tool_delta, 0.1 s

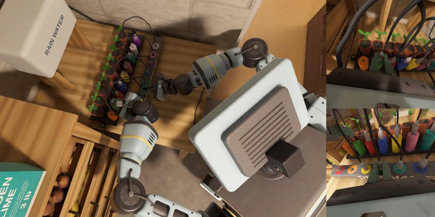R -146 977 358, -90 43 6, 7 0 100, 12. L -263 916 282, -79 51 36, 41 0 91, 12. Base. Camera 1030, -5 96 26, 100 5 0

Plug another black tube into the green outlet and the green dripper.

R480501510500494501488 L500501503500500500488
